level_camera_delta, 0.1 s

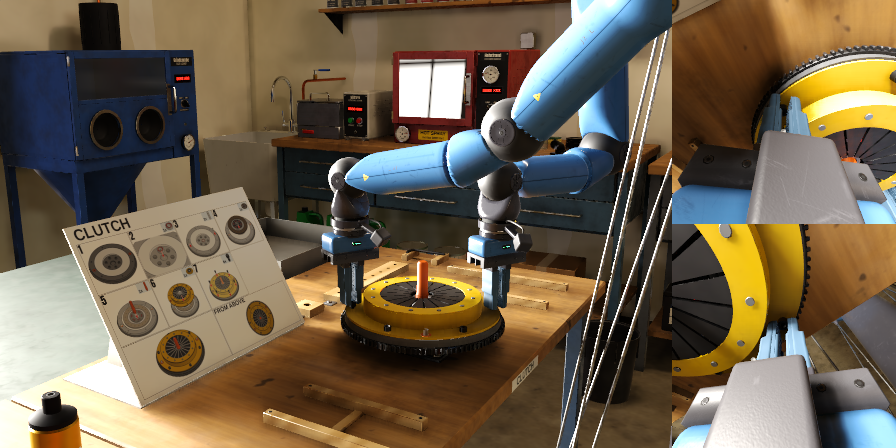R 284 440 1246, 0 100 0, 89 0 45, 11. L 22 439 1276, 0 100 0, 89 0 45, 11. Base. Camera 1343, 0 23 97, 100 1 0

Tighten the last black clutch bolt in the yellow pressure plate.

R496500500500555500510 L503500502500555500510 B500500500
